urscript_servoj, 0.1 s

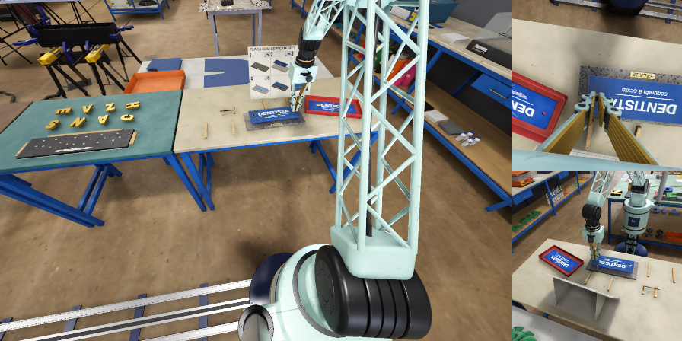R joints 11 48 84 0 47 -11, 908 -167 955, 1 0 -100, 0 100 0, 8. Torso joints 146. Base. Camera 51 199 1565, 57 -9 -81, -15 -99 0
servoj([0.1880, 0.8364, 1.4710, 0.0005, 0.8237, -0.1915])
rq_move(244)
set_torso([0.146])
set_base([0.000, 0.000, 0.0000])

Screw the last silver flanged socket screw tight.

servoj([0.1875, 0.8411, 1.4611, -0.0014, 0.8401, 0.1670])
rq_move(255)
set_base([0.000, 0.000, -0.0001])
